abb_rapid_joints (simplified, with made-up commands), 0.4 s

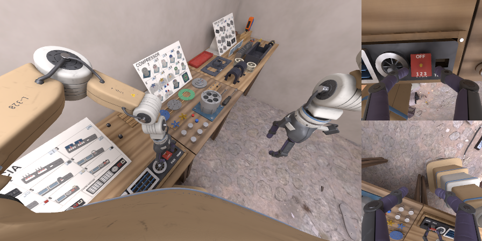R joints 123 48 -119 133 -73 13 3, 297 -303 250, 0 0 -100, -98 21 0, 50, tips 0 -34 146, 0 33 146. L joints 90 6 -124 101 -49 -3 -32, 292 84 66, -9 -12 -99, 82 -57 0, 49, tips 0 32 146, 0 -33 147. Torso joints 608. Base. Camera 89 4 647, 58 5 -81, 8 -100 0
T_ROB_R: MoveAbsJ [123.3,48.3,-118.9,132.9,-72.9,13.3,3.1], v10, fine, tool0;
T_ROB_R: g_MoveTo 50.2;
T_ROB_R: Set_thumb [0.0,-33.8,145.7];
T_ROB_R: Set_index [0.0,33.0,146.4];
T_ROB_L: MoveAbsJ [89.5,6.3,-124.0,101.4,-49.2,-2.7,-32.1], v10, fine, tool0;
T_ROB_L: g_MoveTo 48.8;
T_ROB_L: Set_thumb [0.0,32.4,145.7];
T_ROB_L: Set_index [0.0,-33.0,146.9];
Set_torso [607.6];
Set_base [0.0,0.0,0.0];

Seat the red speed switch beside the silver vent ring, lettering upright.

T_ROB_R: g_MoveTo 50.6;
T_ROB_R: Set_thumb [0.0,-34.0,145.7];
T_ROB_R: Set_index [0.0,33.3,146.4];
T_ROB_L: MoveAbsJ [86.8,14.3,-123.7,97.9,-42.2,5.5,-42.8], v80, fine, tool0;
T_ROB_L: g_MoveTo 48.9;
T_ROB_L: Set_thumb [0.0,32.5,145.7];
T_ROB_L: Set_index [0.0,-32.4,146.8];
